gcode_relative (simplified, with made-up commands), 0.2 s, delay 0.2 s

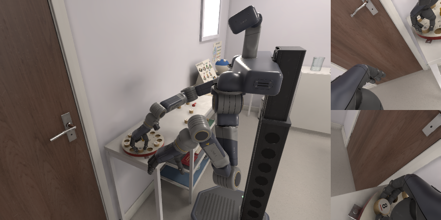R 498 247 835, -1 -1 -100, 79 61 -1, 27, tips 16 26 124, 24 69 125, 5 67 125, -10 43 56, -22 42 51. L 252 427 930, 0 0 -100, -98 -20 0, 96, tips 15 12 123, 21 -106 124, 4 -106 125, -13 -107 122, -28 -104 102. Base. Camera 16 900 1430, 40 -81 -42, -90 -43 -4

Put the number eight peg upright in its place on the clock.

T1 G91 G1 X0.4 Y-14.4 Z23.3 A0.0 B0.1 C-1.0 S47.3
T1 M100 (thumb) -1.1 -4.0 0.0
T1 M100 (index) -1.0 3.0 0.1
T1 M100 (middle) 1.0 6.2 0.1
T1 M100 (ring) 0.0 -1.0 3.0
T1 M100 (little) 0.3 -2.1 3.4
